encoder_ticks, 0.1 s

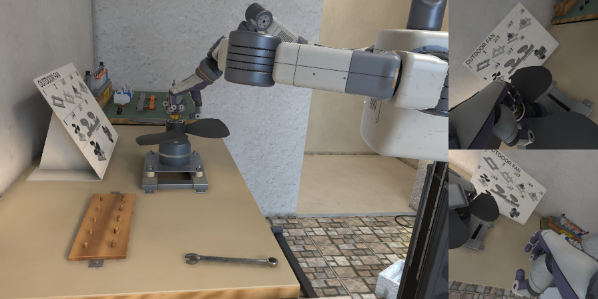R joints 77 66 -54 112 70 -85 38, 544 -315 256, 0 0 -100, 100 6 0, 24, tips 17 20 106, 16 73 108, 6 44 74, -10 40 66, -22 39 60. L joints 93 5 -94 81 55 -79 81, 618 -85 156, 4 0 -100, -100 0 -4, 20, tips 16 -22 107, 17 -70 107, 6 -44 74, -10 -40 66, -21 -39 59. Torso joints 662. Base. Camera 357 954 414, 12 -94 -31, -99 -15 6
2920,2799,1436,3321,2849,1078,2477,24,17,20,106,16,73,108,6,44,74,-10,40,66,-22,39,60,3110,2105,982,2973,2675,1148,2968,20,16,-22,107,17,-70,107,6,-44,74,-10,-40,66,-21,-39,59,662,0,0,2048

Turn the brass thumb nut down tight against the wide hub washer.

2923,2797,1437,3320,2851,1075,2476,24,16,20,106,16,74,108,6,44,74,-10,40,66,-21,39,60,3113,2082,976,2881,2693,1192,2912,20,16,-22,106,17,-71,108,6,-44,73,-10,-40,66,-22,-39,58,659,0,0,2048
